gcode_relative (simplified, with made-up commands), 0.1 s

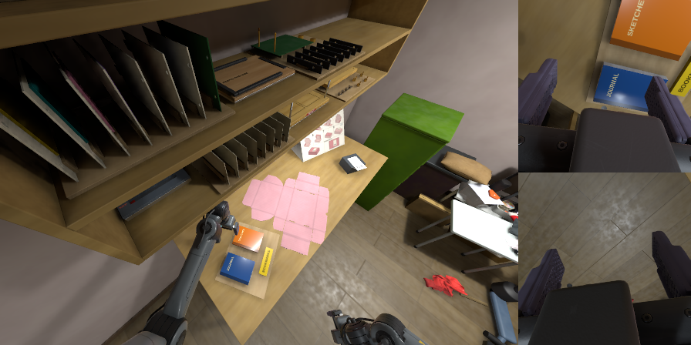R 233 -286 103, 0 0 -100, 92 39 0, 94. L 473 236 196, 0 0 -100, 0 -100 0, 94. Base. Head 14 52. Camera 233 18 992, 59 15 -79, 24 -97 0

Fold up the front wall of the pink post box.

M100 (base) 20.7 -25.8 2.2
